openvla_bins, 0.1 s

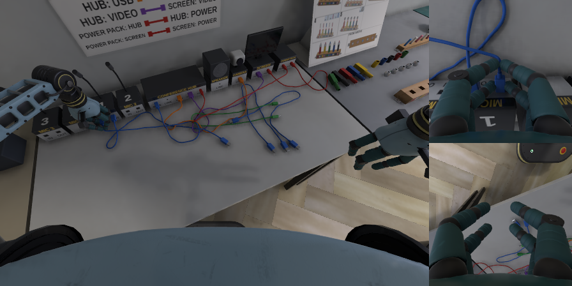R 369 39 416, 0 49 87, -100 0 0, 27, tips 18 -21 131, 19 21 131, -19 21 131, -19 -21 131. L -435 -73 655, -3 43 90, -94 30 -18, 0, tips 17 6 132, 19 -9 131, -19 -13 130, -19 13 130. Base. Head 0 60. Camera 570, 0 -50 -87

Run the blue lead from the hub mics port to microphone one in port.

128 128 128 128 128 128 61 128 128 128 128 128 128 128 128 128 128 128 128 128 128 128 128 128 128 49 128 136 130 128 118 131 128 119 131 128 137 131 128 128 128 128 128
